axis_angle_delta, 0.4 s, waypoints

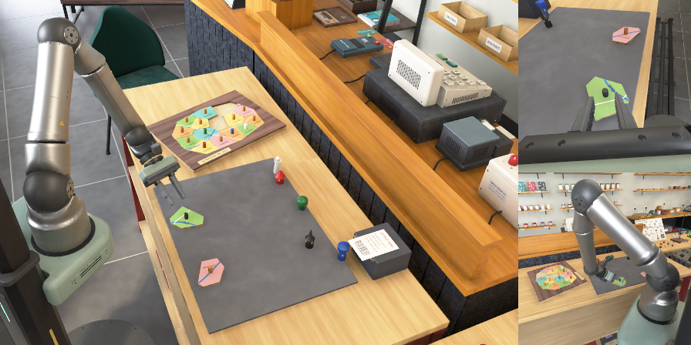R 327 -157 67, -23 -76 -61, -96 29 0, 30. Base. Camera -535 -923 1134, 66 37 -65, 50 -87 1

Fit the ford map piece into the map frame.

position: -1.3 -3.8 -3.3; rotation: 0.16 0.26 0.95 0.4
base: 0.0 0.0 0.0
